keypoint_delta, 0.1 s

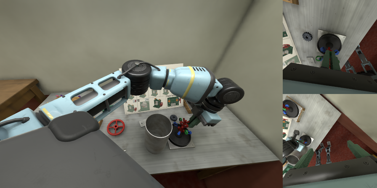R 462 138 113, 0 100 0, 81 0 -59, 110. L 236 405 245, -25 97 -3, 9 -1 -100, 6. Base. Head 36 41. Camera 522, 0 66 75, 100 0 0

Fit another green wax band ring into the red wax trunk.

R500500500 L500501500500500481497500519 B500500500
